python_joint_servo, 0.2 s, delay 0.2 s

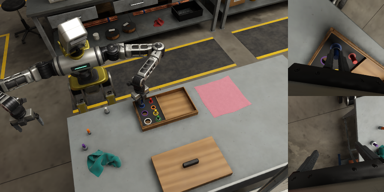R joints 112 70 -92 107 -77 106 -142, 390 -340 212, 0 0 -100, 0 100 0, 110. L joints 77 78 -80 126 -94 90 -110, 340 309 68, 0 0 -100, -38 93 0, 14. Torso joints 360. Base. Camera 1214 143 1238, -61 13 -78, 30 95 -8
right.servo_j([1.951, 1.227, -1.599, 1.864, -1.346, 1.846, -2.472])
right.gripper.move(0.110)
left.servo_j([1.349, 1.357, -1.393, 2.194, -1.633, 1.567, -1.918])
left.gripper.move(0.014)
torso.move(0.360)
base.move(0.000, 0.000, 0.000)

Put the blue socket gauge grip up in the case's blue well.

left.servo_j([1.327, 1.353, -1.406, 2.190, -1.657, 1.542, -1.919])
left.gripper.move(0.000)
